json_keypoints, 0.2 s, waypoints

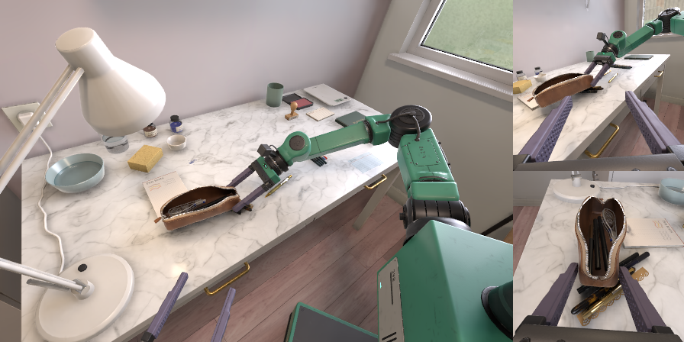R 514 -175 47, 56 60 -57, 73 -68 0, 61. L 447 76 107, 9 -99 -7, -100 -9 0, 80. Camera 341 197 539, 21 -70 -68, -93 -36 8
{"right": {"points": [446.3, -247.7, 114.6, 484.0, -147.5, 46.9, 543.2, -202.6, 46.7]}, "left": {"points": [436.0, 195.1, 115.1, 396.9, 71.4, 106.6, 496.5, 80.3, 106.4]}}

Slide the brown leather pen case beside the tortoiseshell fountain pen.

{"right": {"points": [454.8, -239.5, 112.5, 481.9, -137.2, 45.6, 540.7, -177.5, 45.8]}, "left": {"points": [435.8, 195.3, 115.0, 396.6, 71.7, 106.7, 496.2, 80.5, 106.5]}}
